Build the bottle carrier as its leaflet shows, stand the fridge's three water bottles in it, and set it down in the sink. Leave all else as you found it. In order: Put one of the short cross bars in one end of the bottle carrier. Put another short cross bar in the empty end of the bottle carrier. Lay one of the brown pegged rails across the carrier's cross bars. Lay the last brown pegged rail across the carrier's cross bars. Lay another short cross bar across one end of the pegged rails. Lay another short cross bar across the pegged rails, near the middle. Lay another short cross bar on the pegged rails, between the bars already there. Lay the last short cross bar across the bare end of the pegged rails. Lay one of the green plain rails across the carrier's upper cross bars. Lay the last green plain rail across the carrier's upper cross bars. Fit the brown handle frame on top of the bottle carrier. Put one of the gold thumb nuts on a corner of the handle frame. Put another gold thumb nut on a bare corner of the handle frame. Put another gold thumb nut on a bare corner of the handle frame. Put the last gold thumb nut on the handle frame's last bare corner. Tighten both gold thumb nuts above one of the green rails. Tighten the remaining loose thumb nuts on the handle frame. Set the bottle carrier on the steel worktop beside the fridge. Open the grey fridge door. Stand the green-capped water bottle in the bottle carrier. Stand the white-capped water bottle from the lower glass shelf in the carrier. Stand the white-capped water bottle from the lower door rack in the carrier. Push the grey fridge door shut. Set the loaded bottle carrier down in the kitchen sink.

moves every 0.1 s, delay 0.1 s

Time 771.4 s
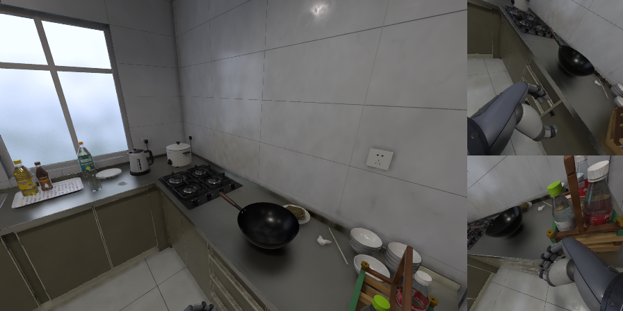C520 R570654302440552561578521559005t515537625i523556625m506556625r490540566l478539559e561640181 L498655328585551510524479405056t515489625i524418626m506417626r490460566l478461559e415636235 E520520

E657499
E639499
E617499
E590499
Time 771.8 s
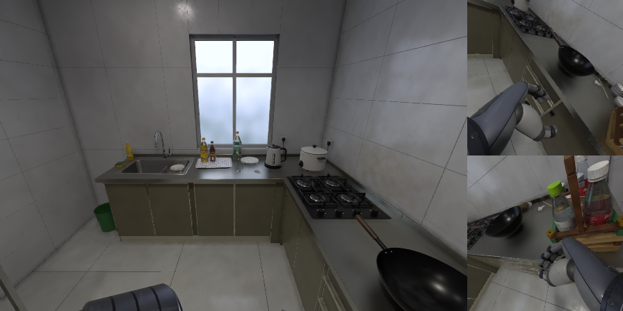C520 R603654242493552585598521496005t515537625i523556625m506556625r490540566l478539559e519640154 L564655307572551453458479412056t515489625i524418626m506417626r490460566l478461559e441637289 E560520

E560499
hold
hold
hold
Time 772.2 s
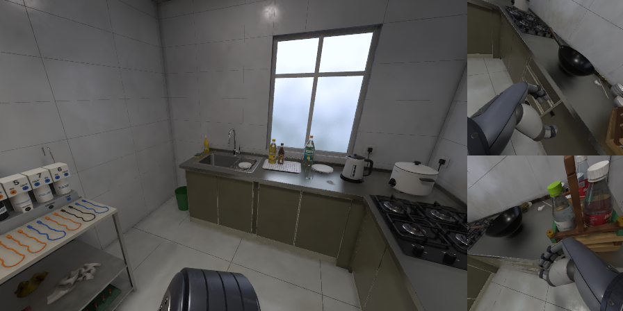C520 R603655210520552583591521465005t515537625i523556625m506556625r490540566l478539559e495640152 L586655284554551433432479429056t515489625i524418626m506417626r490460566l478461559e463637306 E578519

hold
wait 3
E496501
E481504
E457508
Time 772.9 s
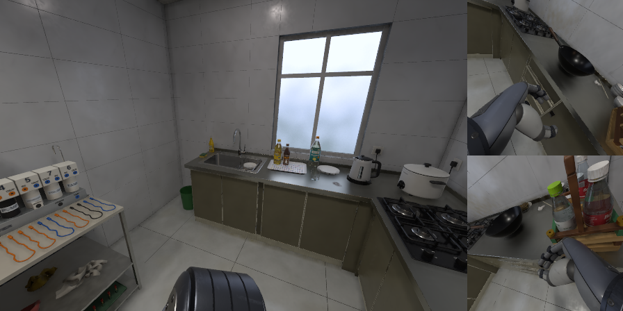C520 R602655208521552583591521464005t515537625i523556625m506556625r490540566l478539559e494640153 L587655283553551433431479430056t515489625i524418626m506417626r490460566l478461559e464637306 E579519

E428514
E400519
E374524
E353527
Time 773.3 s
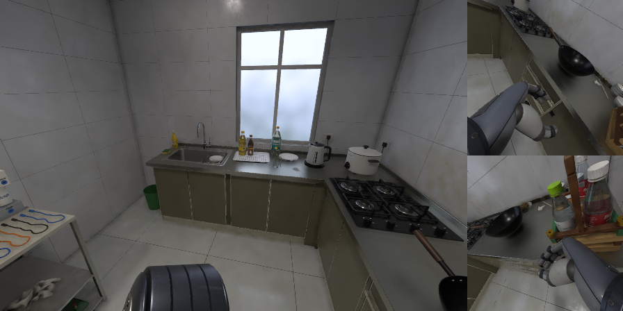C522 R604653234500552586597521488005t515537625i523556625m506556625r490540566l478539559e513639153 L570654302568551448451479416056t515489625i524418626m506417626r490460566l478461559e446636294 E564522

E338530
E328532
E326533
E330532
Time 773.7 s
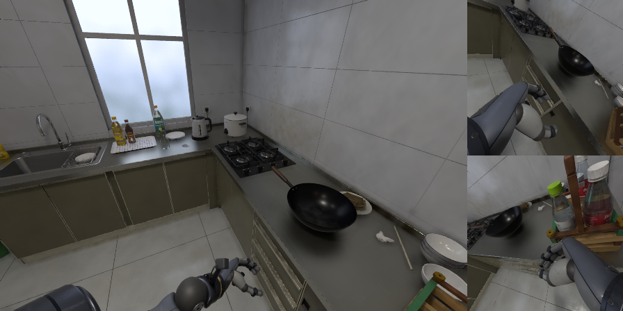C529 R578651295447552568584521550005t515537625i523556625m506556625r490540566l478539559e556636175 L510651328586551500512479403056t515489625i524418626m506417626r490460566l478461559e416633246 E527529

E340530
E356527
E378523
E405518
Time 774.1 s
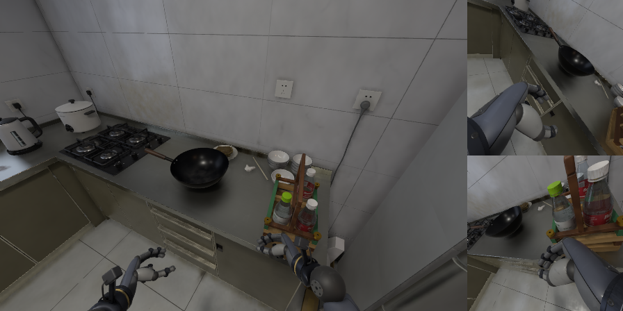C537 R517648328416552518532521592005t515537625i523556625m506556625r490540566l478539559e577633222 L443648310566551555572479434056t515489625i524418626m506417626r490460566l478461559e424630187 E486537

E435512
hold
hold
hold
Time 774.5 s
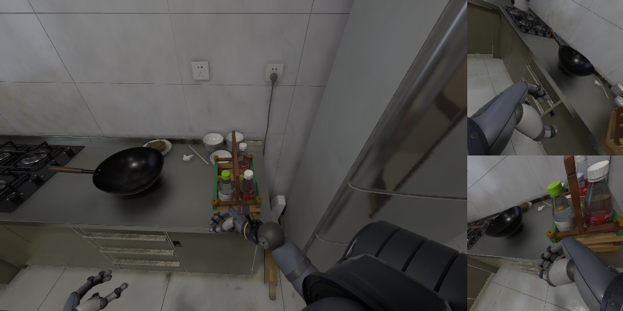C541 R483646328415552489500521598005t515537625i523556625m506556625r490540566l478539559e574632248 L419646286543551574590479462056t515489625i524418626m506417626r490460566l478461559e443628164 E467540

hold
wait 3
Rt502501500i501503501
Rt522506498i503519503m501511504r500499503
Rt542525487i505554496m501537507r499504528l501498509
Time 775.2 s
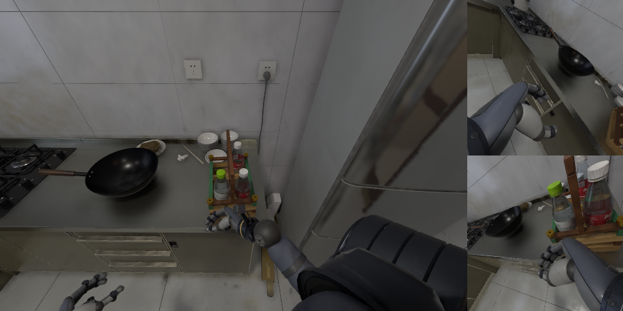C541 R481646328415552487498521598005t515537625i524557625m506556625r490540566l478539559e574632249 L418646285542551575591479463056t515489625i524418626m506417626r490460566l478461559e444628163 E466540

Rt545541472i503570481m500569496r494541552l494516537
Rt525550460i501560471m498574479r491586538l483557541
Rt498545462i498534475m497551475r491595500l477580514
Rt490526478m498523483r499562478l486561490
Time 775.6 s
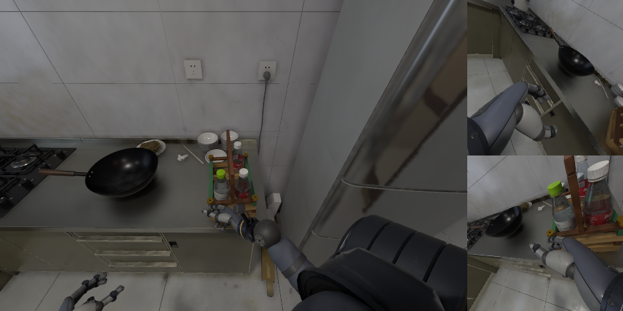C541 R481646328415552487498521598036t568577598i528629611m506626624r484582621l473557599e574632249 L418646285542551575591479463056t515489625i524418626m506417626r490460566l478461559e444628163 E466540

Rt493510492i499508492m499507494r502520487l496525487
Ri499493503m500499500r502503497l502505496
Rt503497502i498470509m501477509r502485509l503495504
Rt502497503i498457505m501456506r503461513l506477509
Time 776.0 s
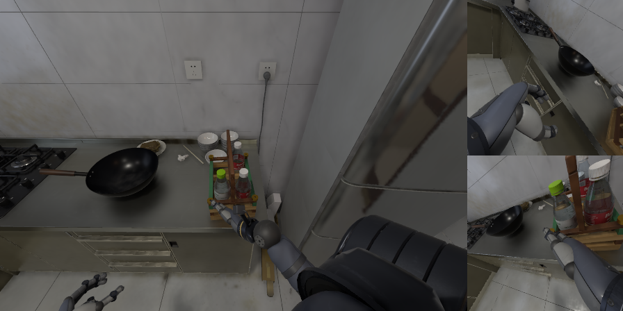C541 R481646327415552487498521598022t559602575i526635605m504643612r483641602l459617591e574632250 L418646285542551575591479463056t515489625i524418626m506417626r490460566l478461559e444628163 E466540

Rt502497503i498458496m500452499r503454506l507462504
Rt503496502i499477494m500467491r502459494l506462495
Rt503497502m500485493r501476492l503477492
Ri500496498m500494497
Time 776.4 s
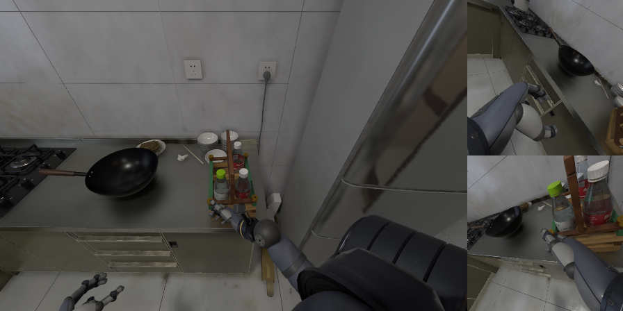C541 R481646328415552487498521598000t562598578i523584607m505590614r486590610l467578596e574632249 L418646285542551575591479463056t515489625i524418626m506417626r490460566l478461559e444628163 E466540

Rt501499501m500498499l501497498
R500497500
R499489501500499499500e508499512
R494479504502494498500e513500532
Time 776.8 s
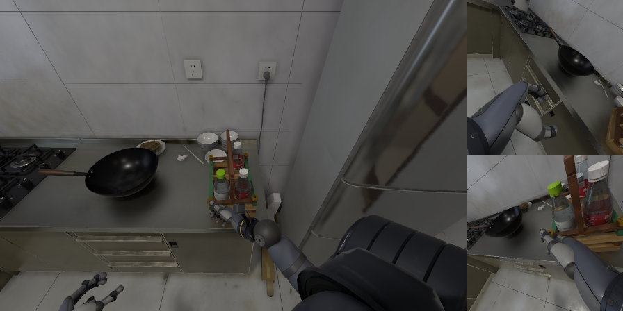C541 R481646328415552487498521598000t564596580i523580605m505584611r487579606l468569591e574632249 L418646284542551575591479463056t515489625i524418626m506417626r490460566l478461559e444628163 E466540

R485470510505486495500e509502558
R478464516508479492500
R475462518509475490500
R479465517509473490500
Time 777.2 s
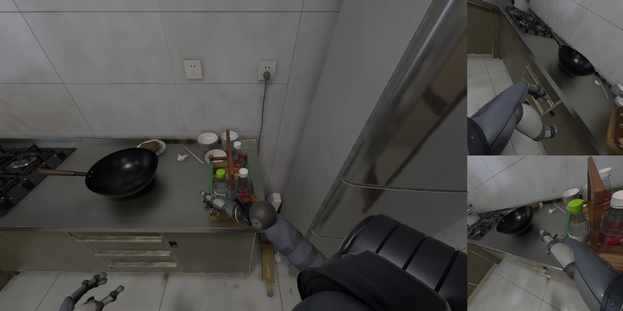C541 R475634331422559476482515597000t564596580i523580605m505584611r487579606l468568591e577632271 L418646285542551575591479463056t515489625i524418626m506417626r490460566l478461559e443628163 E466540

R487469515509472490500
R496475514509472491500
R505480513509472492500
R511484513508472492500
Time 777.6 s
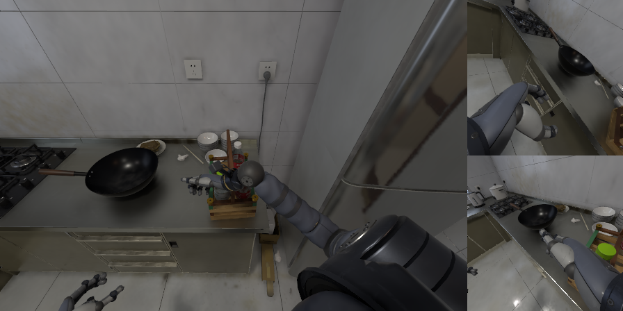C541 R470622337446573458446508584000t564596580i523580605m505584611r487579606l468568591e574623304 L418646285542551575591479463056t515489625i524418626m506417626r490460566l478461559e444628163 E466540

R514486515508472491500
R516487520509473491500e491475532
R517487525509473491500
R519487530509473491500
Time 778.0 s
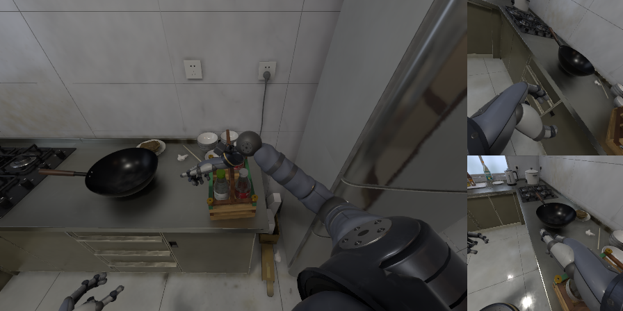C541 R477616343475584452418508557000t564596580i523580605m505584611r487579606l468568591e572611320 L418646285542551575591479463056t515489625i524418626m506417626r490460566l478461559e444628163 E466540

R521487536510473490500
R523488540511473490500
R523488541511473490500
R523488540511473490500
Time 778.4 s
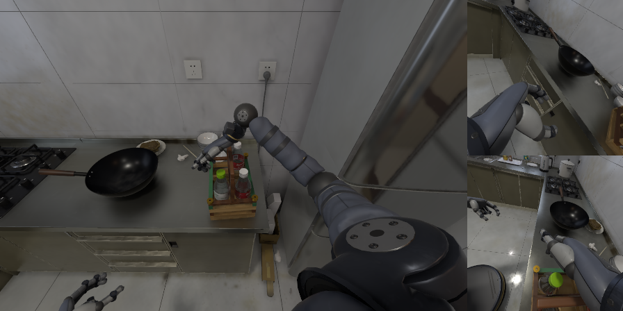C541 R487611358505592461404515522000t564596580i523580605m505584611r487579606l468568591e566598332 L418646284542551575591479463056t515489625i524418626m506417626r490460566l478461559e444628163 E466540

R522488539511474490500e488459522
R520489535510477491500e494459518
R517492527508483493500e495470512
R510495516505489496500e496483506
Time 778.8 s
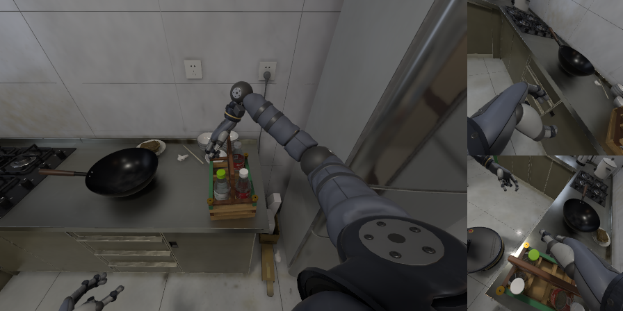C541 R497606376530594481405528489000t564596580i523580605m505584611r487579606l468568591e560583341 L418646284542551575591479463056t515489625i524418626m506417626r490460566l478461559e444628163 E466540

R505498507502495498500e499491503
hold
hold
hold
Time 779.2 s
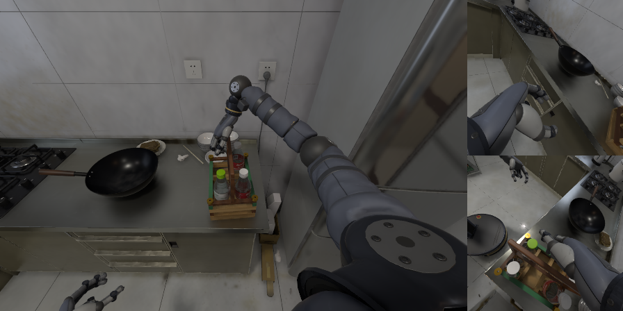C541 R500605380535593488407532481000t564596580i523580605m505584611r487579606l468568591e559578343 L418647284542551575591479463056t515489625i524418626m506417626r490460566l478461559e444628163 E466540

Rt505499496
Rt503499496
Rt503499496
Rt520487497
hold
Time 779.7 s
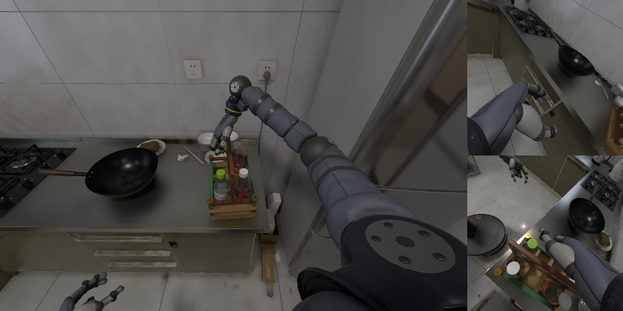C541 R500605380535593488407532481000t567595576i523580605m505584611r487579606l468568591e559578343 L418646285542551575591479463056t515489625i524418626m506417626r490460566l478461559e444628163 E466540

Rt519486497
Rt516486495
Rt515486495
Rt513486494
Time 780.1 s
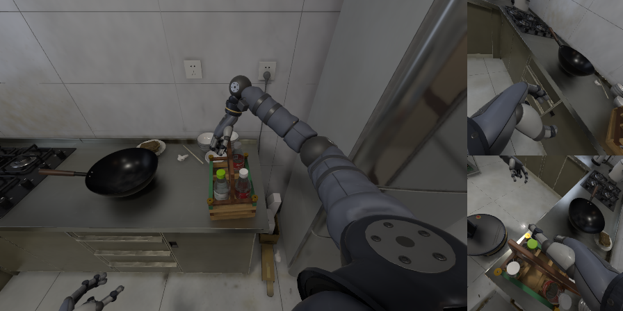C541 R500605380535593488407532481000t591579573i523580605m505584611r487579606l468568591e559578343 L418646285542551575591479463056t515489625i524418626m506417626r490460566l478461559e444628163 E466540

Rt512488492
Rt510489491
Rt509489491
Rt506490494
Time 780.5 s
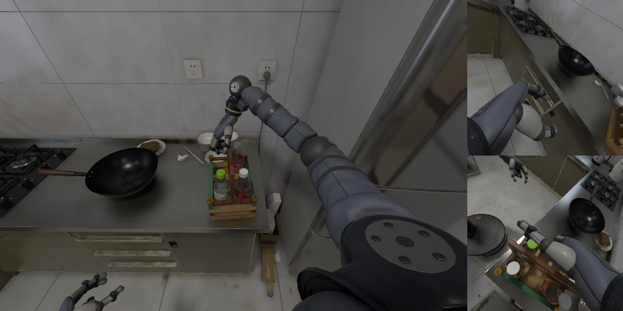C541 R500605380535593488407532481005t608562563i523580605m505584611r487579606l468568591e559578343 L418646285542551575591479463056t515489625i524418626m506417626r490460566l478461559e444628163 E466540

R500505498t506489495
R501511497501500500500t506487495
R501518497t506486494
R501522499t505487494
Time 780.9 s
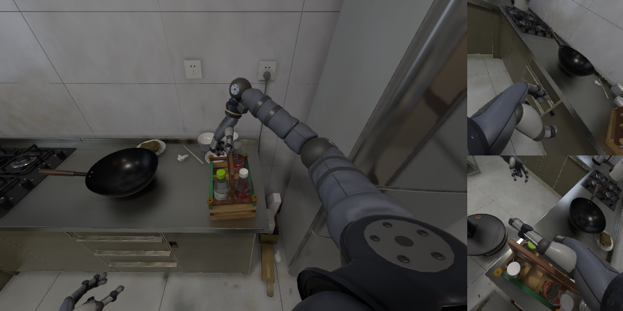C541 R500608379535593488407532481019t616549556i523580605m505584611r487579606l468568591e560579342 L418646285542551575591479463056t515489625i524418626m506417626r490460566l478461559e444628163 E466540

R501525500t504488494
R501525500t503488494
R504519500t503488494
R508511500t502489494
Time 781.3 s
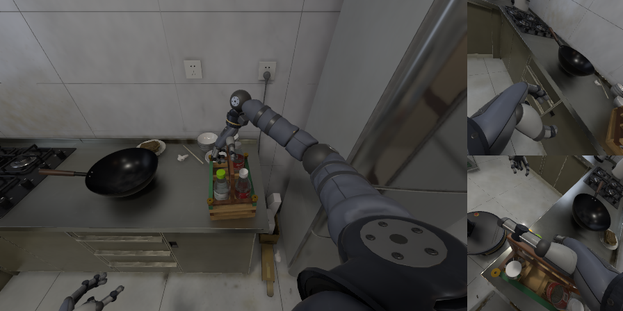C541 R501618379535593489407532481035t621532548i523580605m505584611r487579606l468568591e562583341 L418646284542551575591479463056t515489625i524418626m506417626r490460566l478461559e444628163 E466540

R511504501t501490495
R512501501
R512500501
R511499501
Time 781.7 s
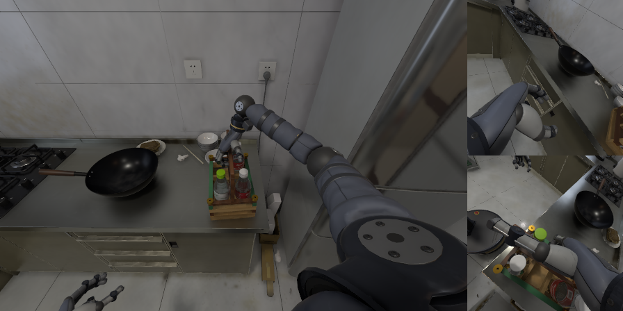C541 R505621380535593489407532481047t623520542i523580605m505584611r487579606l468568591e565584340 L418646285542551575591479463056t515489625i524418626m506417626r490460566l478461559e444628163 E466540

R508496501
R504493500
R501493500
R501493500
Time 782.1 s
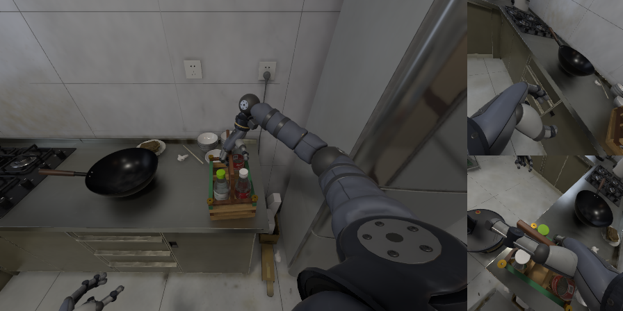C541 R508619380535593489407532481049t623519541i523580605m505584611r487579606l468569591e567584339 L418646284542551575591479463056t515489625i524418626m506417626r490460566l478461559e444628163 E466540

hold
R500494499
Rl500499500
hold
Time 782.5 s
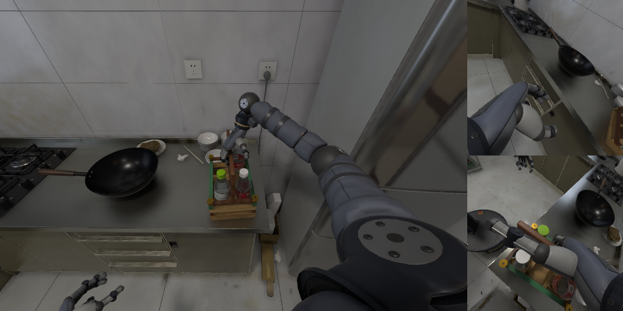C541 R509619379536592488408533480049t623519541i523580605m505584611r487579606l468570592e567583339 L418647284542552575591479463056t515489625i524418626m506417626r490460566l478461559e444628162 E466540

Rt497516512i499489494m500488494r501488494l501498499
R500495500t478547530i499487493m500486492r501486492
R499493500t449569536i500492495m500486492r501487492
R499490499t446559524i500503502m500488490r500489490
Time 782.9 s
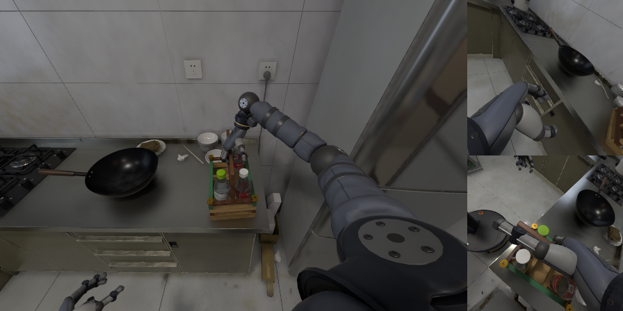C541 R509619379536592488408534480022t619537555i522573602m505574606r488569601l468571592e567583339 L418646284542552575591479463056t515489625i524418626m506417626r490460566l478461559e444628162 E466540

R499488499m500490490r500491490
R498487499m500492489r500501501
R496486499i500495496m500498498r500498498l501494495
R495484499i500494496m500498498r500497498l501494495
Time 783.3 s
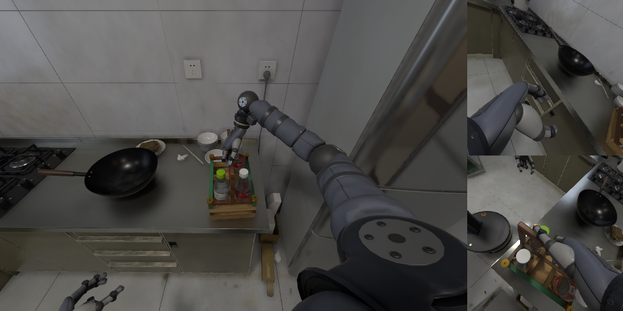C541 R509618379538592485408534480000t575592576i522577604m504562596r487561595l468570592e565583339 L418646284542552575591479463056t515489625i524418626m506417626r490460566l478461559e444628162 E466540

R496482498i500494496m501497497l501494495
R497481497i500493496r501497496l501494496
R496473498504500505500m500497496r501496496
R496474498504500506500i500493495m500497496r500497496l501495497
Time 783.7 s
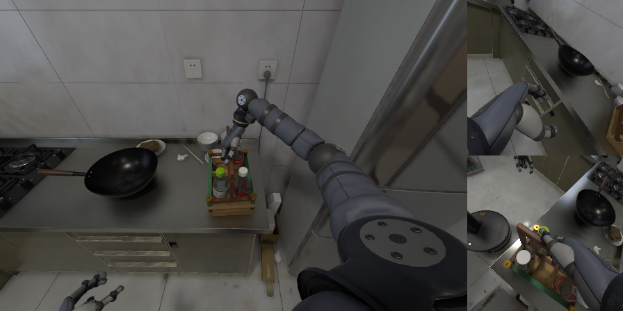C541 R508616379538592487408535480000t565596579i522574603m505560595r488559593l468567589e565582339 L418646284542552575591479463056t515489625i524418626m506417626r490460566l478461559e444628161 E466540

R495478497
R497484497m500497497r500498497
R497484498
Ri500496497m500497497r500498497
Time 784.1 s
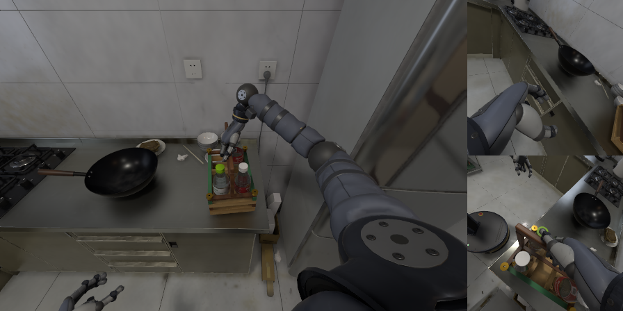C541 R507612379536592488408534481000t565596579i522571601m505557593r488556590l469566589e565581340 L418646284542552575591479463056t515489625i524418626m506417626r490460566l478461559e444628162 E466540

Rm500498497
Rm500498497r500498497
Rm500498497
R498488497503500505500m500498497r500498497
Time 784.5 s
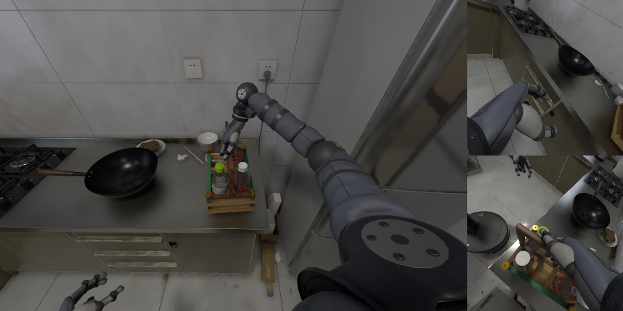C541 R507611379536592488408534481000t565596579i522571601m505555590r488555589l469565589e565580340 L418647284542552575591479463056t515489625i524418626m506417626r490460566l478461559e444628161 E466540

Ri500496497m500498497
Ri500496497m500498497r500498497
Rt503498500i500499499m500499499l500499499
Rt518492492i500501500m500499500r500500501l500501500
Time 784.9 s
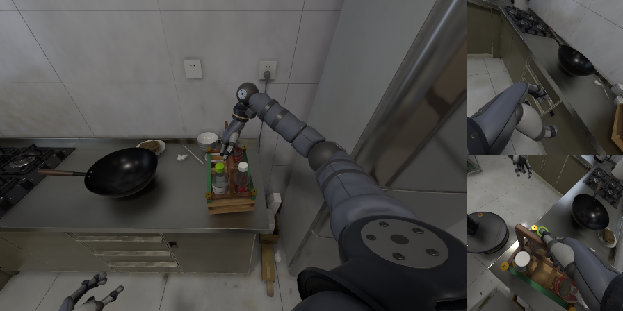C541 R506611379535593488407533481000t565596579i522570601m505554589r487553587l469565589e565580339 L418647284542552575591479463056t515489625i524418626m506417626r490460566l478461559e444628161 E466540

Rt520490491m500500499l501501500
R500496496501500501500t527482489i500499499m500500499
Rt526478489m500499498
Rt525474488l500498499
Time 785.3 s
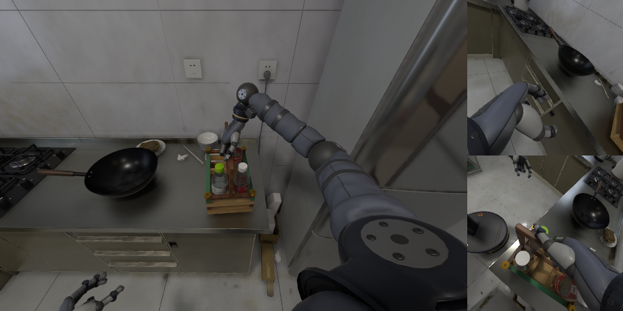C541 R507612379537592487408534481000t587585570i522572603m505555591r487554589l469567590e565581340 L418647284542552575591479463056t515489625i524418626m506417626r490460566l478461559e444628162 E466540

Rt520471487
Rt514472488
Rt510474489
Rt507477490
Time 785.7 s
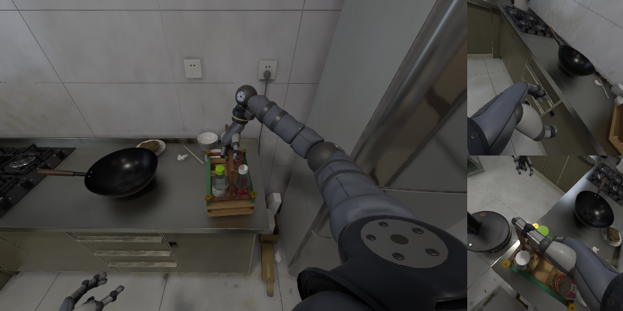C541 R507613379538591487409535480000t615551555i522572603m505556592r487554589l468567590e564581340 L418647284542552575591479463056t515489625i524418626m506417626r490460566l478461559e444628161 E466540

hold
hold
hold
hold
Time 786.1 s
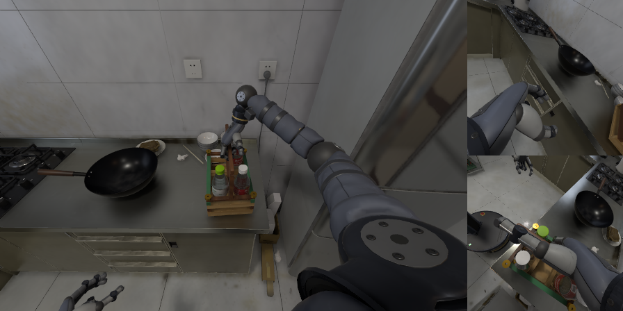C541 R507613379538592487408535480020t622529545i522572603m505556592r487554589l468567590e564581339 L418647284542552575591479463056t515489625i524418626m506417626r490460566l478461559e444628161 E466540

Rt500499500
hold
hold
hold
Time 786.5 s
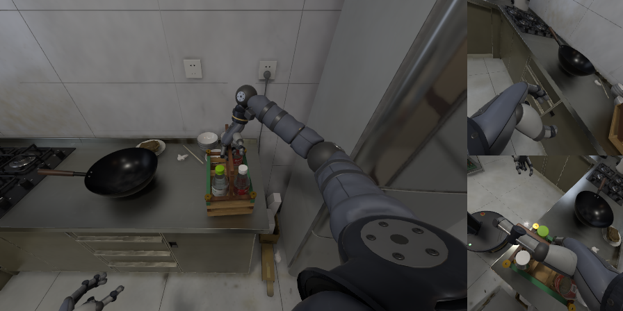C541 R507613379538592487408535480021t622528545i522572603m505556592r487554589l468567590e564581339 L418647284542552575591479463056t515489625i524418626m506417626r490460566l478461559e444628161 E466540

Rt500501500
hold
hold
hold
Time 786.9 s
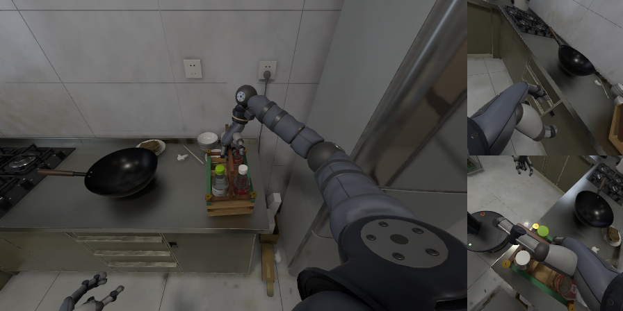C541 R507613379538592487408535480021t622528545i522572603m505556592r487554589l468567590e564581339 L418647284542552575591479463056t515489625i524418626m506417626r490460566l478461559e444628161 E466540

hold
hold
hold
hold
